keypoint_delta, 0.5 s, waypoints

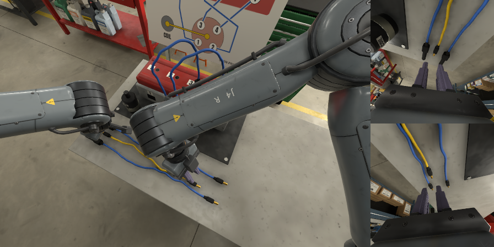R 21 529 82, 33 89 -30, 58 6 81, 22. L -307 533 246, -40 87 28, -37 12 -92, 24. Base. Head -10 64. Camera 635, 0 90 44, 100 0 0

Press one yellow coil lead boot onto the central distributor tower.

R475547491539489506530484512 L505540505476486495484497492 B500500500 E499500
